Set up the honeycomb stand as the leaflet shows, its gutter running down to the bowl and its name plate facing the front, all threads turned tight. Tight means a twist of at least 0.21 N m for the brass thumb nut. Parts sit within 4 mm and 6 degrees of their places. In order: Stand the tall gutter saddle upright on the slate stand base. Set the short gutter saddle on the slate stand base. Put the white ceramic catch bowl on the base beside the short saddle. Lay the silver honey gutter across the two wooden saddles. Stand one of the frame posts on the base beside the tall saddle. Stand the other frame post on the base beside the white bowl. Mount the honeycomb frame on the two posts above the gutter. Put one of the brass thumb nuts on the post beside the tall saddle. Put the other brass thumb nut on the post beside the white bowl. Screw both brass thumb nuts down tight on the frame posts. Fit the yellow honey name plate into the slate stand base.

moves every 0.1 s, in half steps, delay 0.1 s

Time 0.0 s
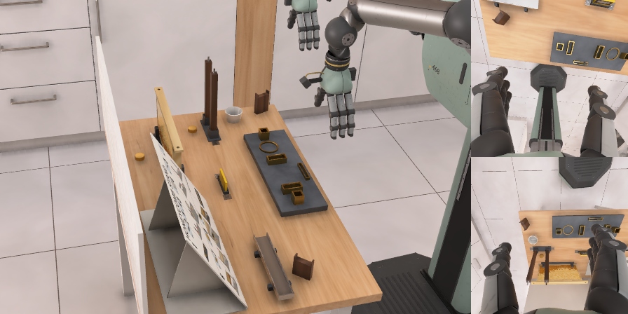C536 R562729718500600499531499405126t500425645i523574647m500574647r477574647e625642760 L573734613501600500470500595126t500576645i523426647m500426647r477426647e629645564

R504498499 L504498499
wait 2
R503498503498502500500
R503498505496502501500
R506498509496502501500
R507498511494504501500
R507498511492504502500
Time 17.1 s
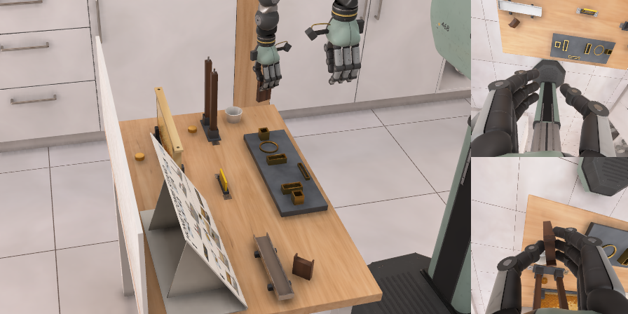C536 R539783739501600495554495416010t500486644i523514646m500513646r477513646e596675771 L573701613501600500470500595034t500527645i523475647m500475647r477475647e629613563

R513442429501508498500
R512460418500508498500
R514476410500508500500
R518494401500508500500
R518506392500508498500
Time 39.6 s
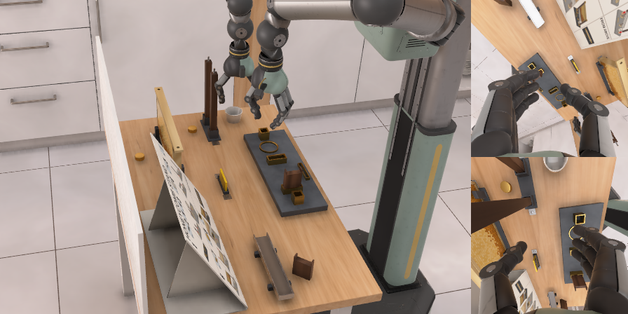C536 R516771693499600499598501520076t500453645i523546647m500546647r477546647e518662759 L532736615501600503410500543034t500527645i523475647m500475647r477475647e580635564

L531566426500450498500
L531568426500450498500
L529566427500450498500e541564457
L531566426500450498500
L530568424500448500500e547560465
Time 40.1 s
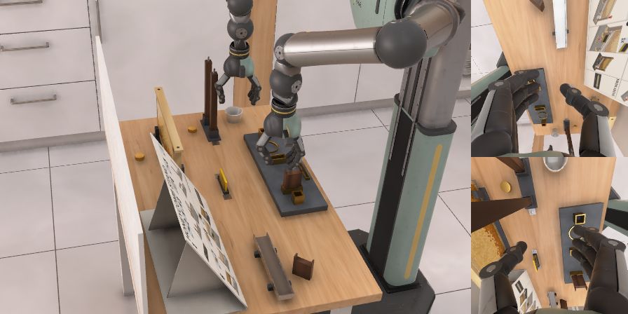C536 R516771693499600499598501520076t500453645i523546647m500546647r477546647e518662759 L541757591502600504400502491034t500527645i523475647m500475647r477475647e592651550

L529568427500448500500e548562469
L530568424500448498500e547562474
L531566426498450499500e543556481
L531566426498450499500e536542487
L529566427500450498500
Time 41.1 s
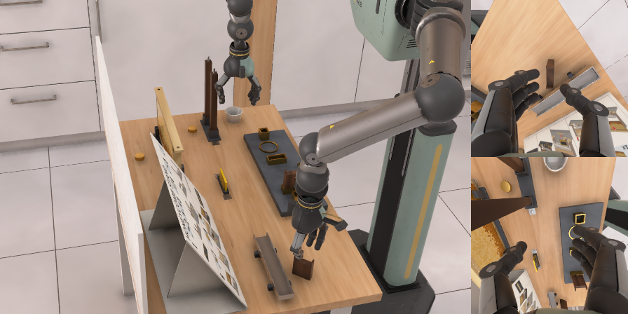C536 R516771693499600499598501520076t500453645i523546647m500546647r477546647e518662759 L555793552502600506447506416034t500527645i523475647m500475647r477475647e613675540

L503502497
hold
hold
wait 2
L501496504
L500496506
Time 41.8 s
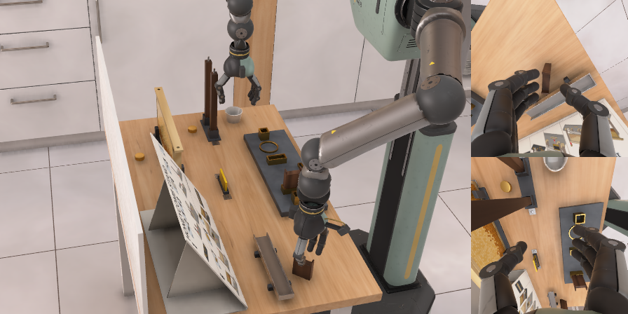C536 R516771693499600499598501520076t500453645i523546647m500546647r477546647e518662758 L556794550501600505450505414034t500527645i523475647m500475647r477475647e613676540

hold
hold
hold
L501504506
L500512508
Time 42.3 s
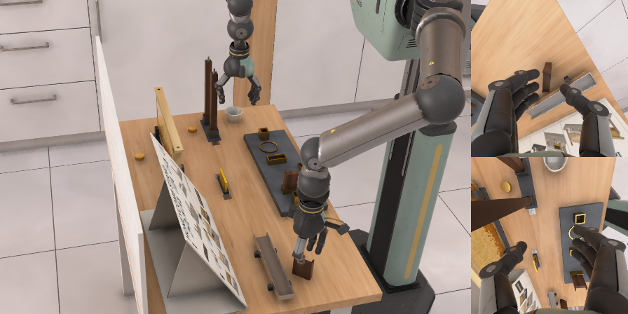C536 R516771693499600499598501520076t500453645i523546647m500546647r477546647e518662759 L555794551501600505450505414034t500527645i523475647m500475647r477475647e613676540

L499520511500502500500
L501526510
L502532508
L501534506
L501526506500500500500
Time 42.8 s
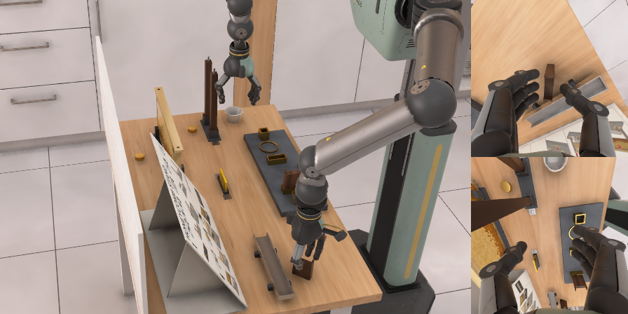C536 R516771693499600499598501520076t500453645i523546647m500546647r477546647e518662759 L555802552502600505449505414034t500527645i523475647m500475647r477475647e610679541

L503516503
L502506501
hold
hold
Lt500498500i500502500m500502500r500502500
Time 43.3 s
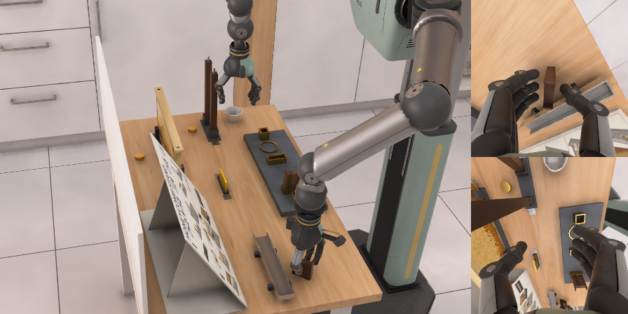C536 R516771693499600499598501520076t500453645i523546647m500546647r477546647e518662759 L555805553502600505449506414034t500527645i523475647m500475647r477475647e608681542

L500498502t500495500i500505500m500505500r500505500
Li500505500m500505500r500505500
Lt500495500i500505500m500505500r500505500
Lt500495500i500505500m500505500r500505500
Lt500495500i500505500m500505500r500505500
Lt500495500i500505500m500505500r500505500
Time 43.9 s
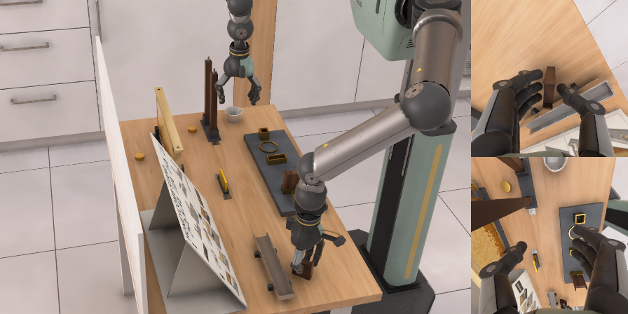C536 R516771693499600499598501520076t500453645i523546647m500546647r477546647e518662759 L555806553502600505449506414022t500521645i523481647m500481647r477481647e608681542

Lt500495500i500505500m500505500r500505500
Lt500495500i500505500m500505500r500505500
Lt500496499i500502499m500502499r500502499
Lt500487494i500507497m500507497r500507497
Lt500478488i500511495m500511495r500511495
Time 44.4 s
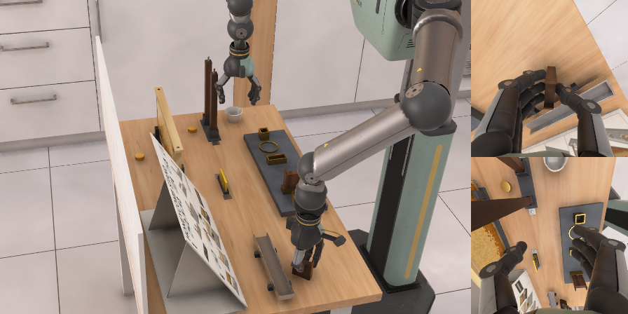C536 R516771693499600499598501520076t500453645i523546647m500546647r477546647e518662759 L555805553502600505449506414013t500517645i523486647m500486647r477486647e608681542

Lt500475487i500513495m500513495r500513495
Li500514494m500514494r500514494
hold
hold
L501484504
L501468506500502500500
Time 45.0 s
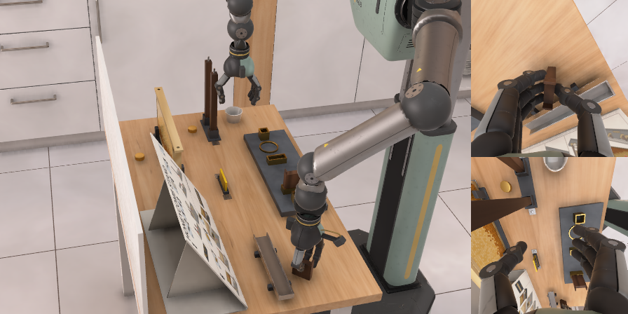C536 R516771693499600499598501520076t500453645i523546647m500546647r477546647e518662759 L555806553502600505449506414010t500515644i523487646m500487646r477487646e608681542

L501448518500514502500
L499432537499528502500
L498422556498540500500
L497418569498550500500
L494424576499554502500
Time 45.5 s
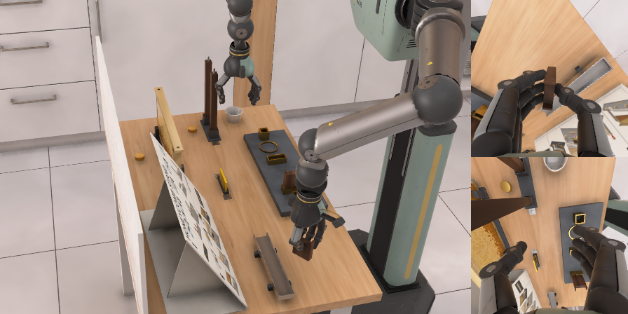C536 R516771693499600499598501520076t500453645i523546647m500546647r477546647e518662759 L555793558501600505437504422010t500515644i523487646m500487646r477487646e612675540

L497436579500554502500e474474504
Re500500498 L497448585500556500500e457474511
L495460594498556500500e442478517
L495472602498556500500
L494482607500556500500
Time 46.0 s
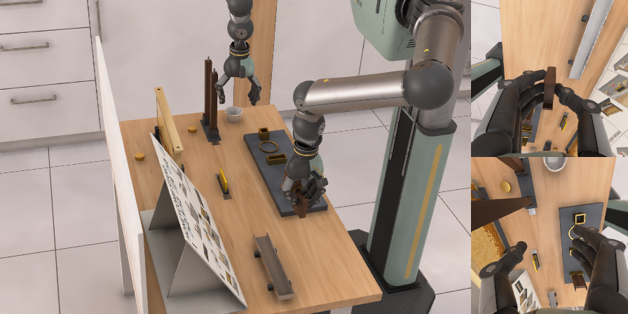C536 R516771693499600499598501520076t500453645i523546647m500546647r477546647e518662758 L553775582501600502405502470010t500515644i523487646m500487646r477487646e605668542

L495492611500556500500
L494496613500556500500e401496556
L495498611500556500500e403496564
L495498609500556500500e407498571
L496498613500556500500
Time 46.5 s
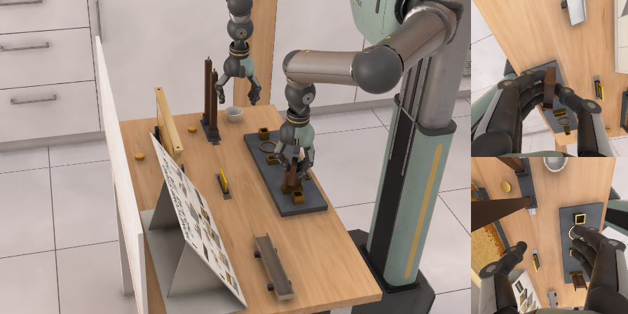C536 R516771693499600499598501520076t500453645i523546647m500546647r477546647e518662758 L551773612502600500403502523010t500515644i523487646m500487646r477487646e580667555

L494502613500556500500
L493512611498558500500
L494518605498558500500
L495528596500554500500e443518599
L495540588500552500500
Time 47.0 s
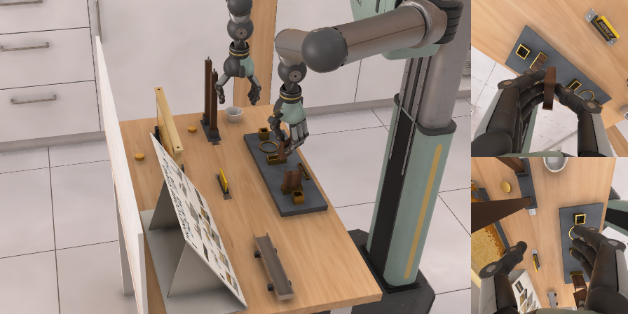C536 R516771693499600499598501520076t500453645i523546647m500546647r477546647e518662758 L549775643502600498429503571010t500515644i523487646m500487646r477487646e557670580

L494550584500552500500
L495556578500550498500
L497548561500542498500
L498534542500530500500
L501516520500514502500
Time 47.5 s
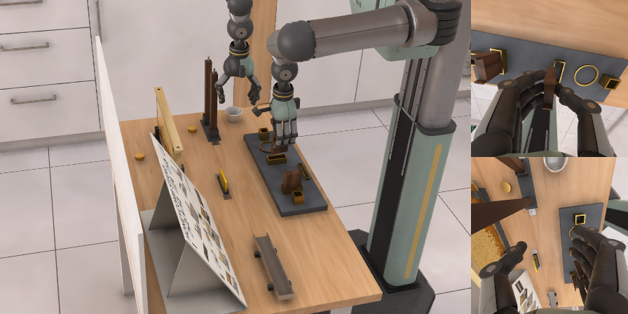C536 R516771693499600499598501520076t500453645i523546647m500546647r477546647e518662759 L547789665503600496469505595010t500515644i523487646m500487646r477487646e547678605

hold
hold
hold
hold
hold
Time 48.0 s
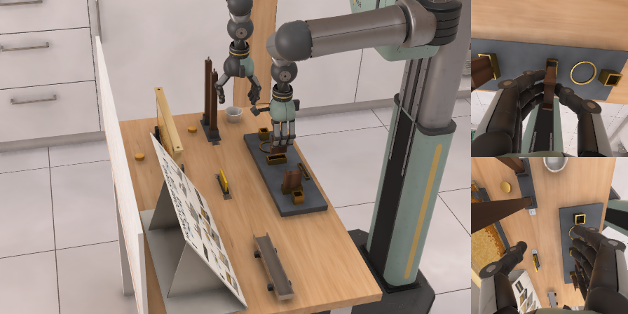C536 R516771693499600499598501520076t500453645i523546647m500546647r477546647e518662758 L547791668502600496475504597010t500515644i523487646m500487646r477487646e547680609

L503500497
hold
hold
hold
L501502498
L500506498
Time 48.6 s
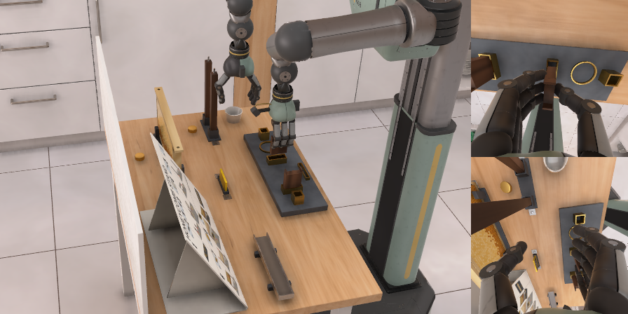C536 R516771693499600499598501520076t500453645i523546647m500546647r477546647e518662759 L547791668502600496475504597010t500515644i523487646m500487646r477487646e547680608

L498510500498500499500
L496512501
L498516500
L502520500
L504522499
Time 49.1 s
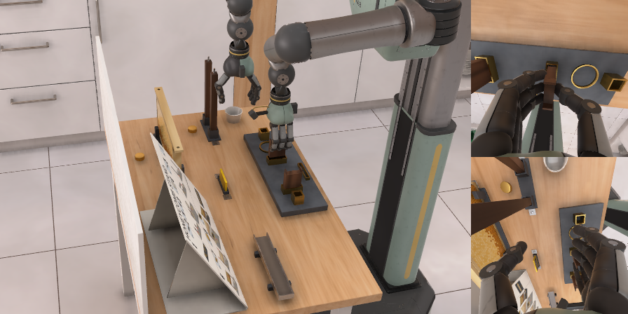C536 R516771693499600499598501520076t500453645i523546647m500546647r477546647e518662759 L546794668503600495475505597010t500515644i523487646m500487646r477487646e547682610

L501522498
L501518498
L502512500
L502506500
hold
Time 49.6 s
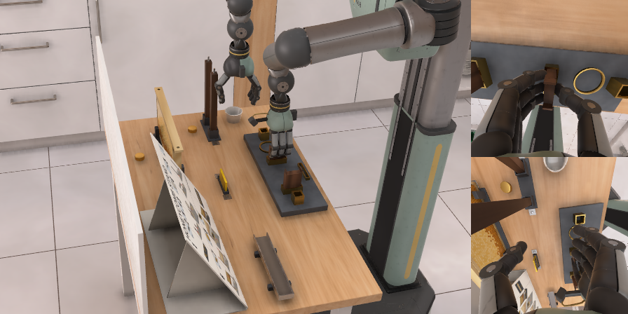C536 R516771693499600499598501520076t500453645i523546647m500546647r477546647e518662759 L546800668503600495475505597010t500515644i523487646m500487646r477487646e547686611

hold
Lt500483492i500511496m500511496r500511496
Lt500494498i500504499m500504499r500504499
Lt500501500i500499500m500499500r500499500
hold
Li500499500m500499500r500499500
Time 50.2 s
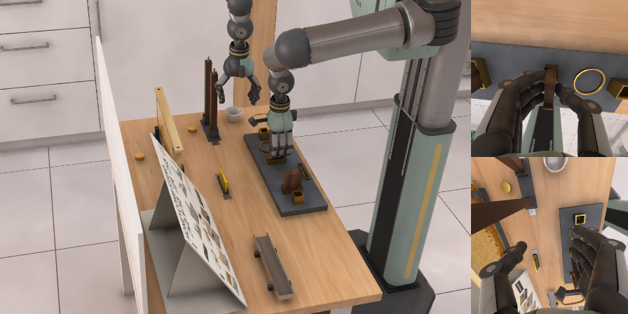C536 R516771693499600499598501520076t500453645i523546647m500546647r477546647e518662759 L546800668502600495475505597012t500516644i523486647m500486647r477486647e547686611

Lt500500499i500499500m500499500r500499500
Lt500502500i500497500m500497500r500497500
Lt500507500i500493500m500493500r500493500
Lt500508501
Lt500505501
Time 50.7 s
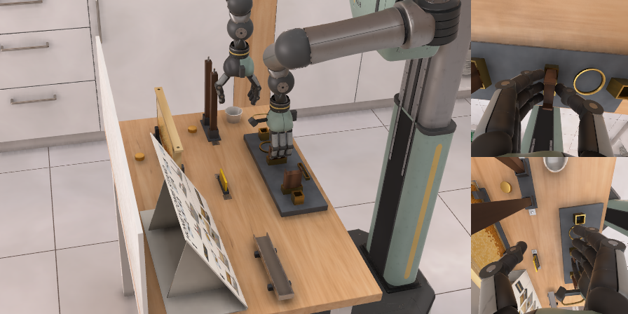C536 R516771693499600499598501520076t500453645i523546647m500546647r477546647e518662759 L546800668502600495475505597019t500519644i523482647m500482647r477482647e547686611

hold
hold
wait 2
R520514505500506500500 L502482500
R538532513500514500500 L500462500t500501500i500499500m500499500r500499500
R553546524500520500500 L495442497t500505500i500495500m500495500r500495500
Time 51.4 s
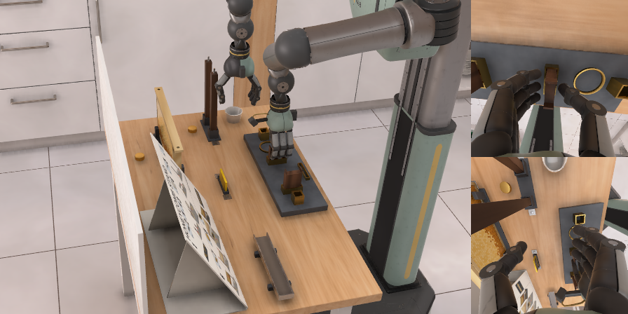C536 R517773694500600499598501519076t500453645i523546647m500546647r477546647e518663759 L546799668502600495475505597028t500524645i523478647m500478647r477478647e547685611

R558550533500524500500 L491432490t500508500i500492500m500492500r500492500
R550544551500528500500 L476442469502500500500t500511500i500489500m500489500r500489500
R536532567500528500500 L460462446504500501500t500511500i500489500m500489500r500489500
R519520584500528500500e531510583 L440480425507500502500
R506512596500530500500e547512597 L430490412
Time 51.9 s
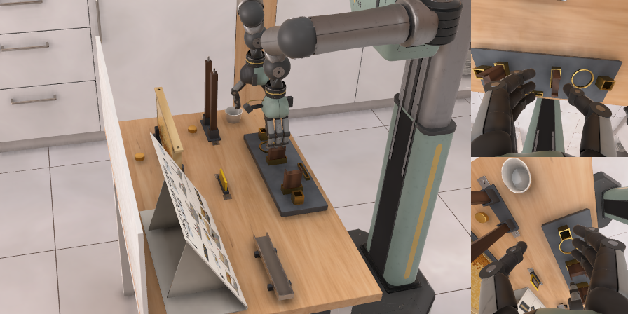C536 R529784704500600499600500498076t500453645i523546647m500546647r477546647e520673769 L542785663502600496475504597045t500532645i523469647m500469647r477469647e548674601

R487516588500528500500e550518592 L444496427504500501500
R471528573502526500500e539520564 L466500455
R456540554502528500500 L484500477500500502500
R445550535500526500500 L496498493500500502500
R450546521500520500500 L501500498
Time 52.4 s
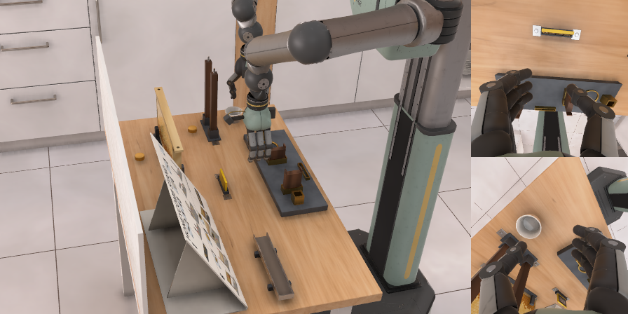C536 R523792727500600499595500468076t500453645i523546647m500546647r477546647e531677789 L527783646501600500475500597057t500538645i523463647m500463647r477464647e552671589

R466530511500514502500
R483514506
hold
R502498500
hold
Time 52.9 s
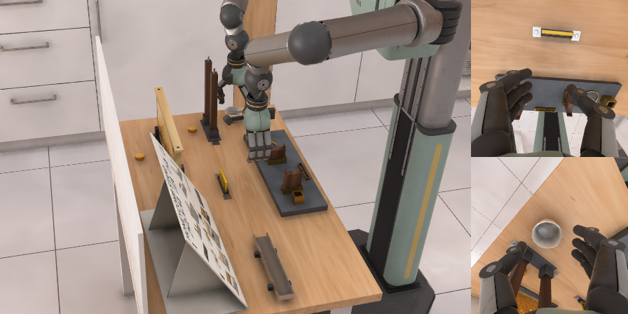C536 R515800731499600499591500458076t500453645i523546647m500546647r477546647e531681788 L527784645500600500475500597057t500538645i523463647m500463647r477464647e552671589

hold
R502504500
R500512502
R501518504
R501522504
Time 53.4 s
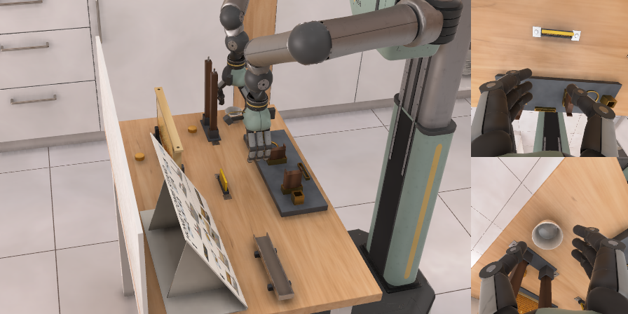C536 R514801731499600499591500458076t500453645i523546647m500546647r477546647e531682788 L527784646500600500475500597057t500538645i523463647m500463647r477464647e552671589

R500526502
R500528500
R501522498
R501514498
R502506500
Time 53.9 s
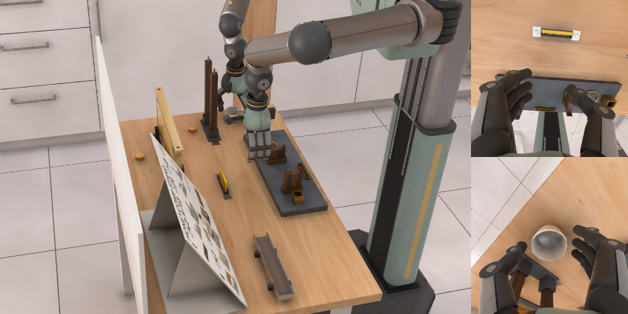C536 R514808732499600499591500458076t500453645i523546647m500546647r477546647e531686786 L527784646500600500475500597057t500538645i523463647m500463647r477464647e552671589

hold
hold
Rt500501500i500498500m500498500r500498500
Rt500505500i500495500m500495500r500495500
Rt500508500i500492500m500491500r500491500
Rt500511500i500489500m500489500r500489500
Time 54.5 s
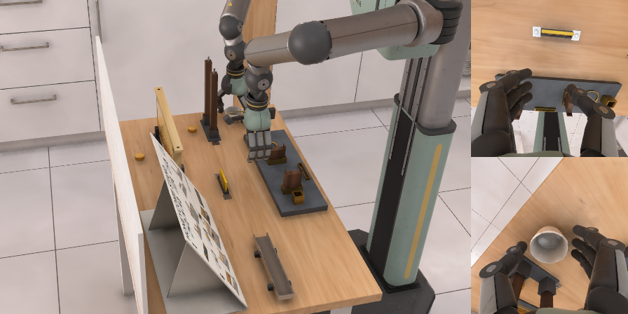C536 R514809732499600499591500458073t500454645i523544647m500544647r477544647e531686786 L527784646500600500475500597057t500538645i523463647m500463647r477464647e552671589

Rt500511500i500489500m500490500r500490500
Rt500503500i500498500m500498500r500498500
Ri500499500m500499500r500499500
Rt500500499i500497500r500497500
Rt500506499m500497500r500497500
Rt500511498i500495499m500495499r500495499
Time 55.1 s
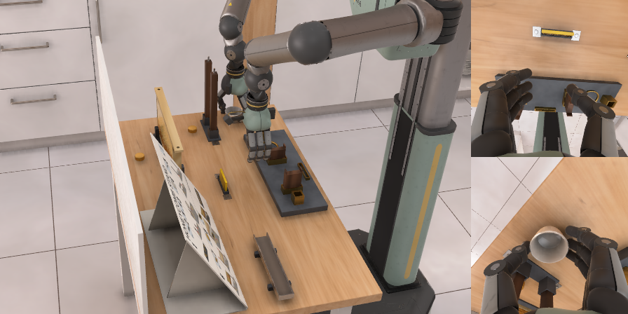C536 R514809732499600499591500458054t500463645i523533647m500535647r477533647e531686786 L527784646500600500475500597057t500538645i523463647m500463647r477464647e552671589

Rt500514498i500494499m500492499r500494499
hold
Rt500511498i500495499m500488498r500495499
Rt500509499m500490499
Rt500506499i500498500m500491499r500499500
Rt500504499i500499500m500493499r500501500
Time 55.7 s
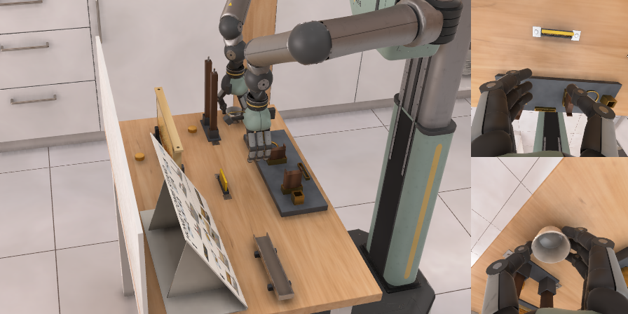C536 R514809732499600499591500458050t500468645i523528646m500536647r477527646e531686786 L527784646500600500475500597057t500538645i523463647m500463647r477464647e552671589

R502486500t500503499i500501500r500502500
R503470497t500502500m500494500r500502501
R508446490500494500500e498468507
R514430482500486500500t500504499i500499500m500491499r500499500e495458503
R518426473500480500500t500506499
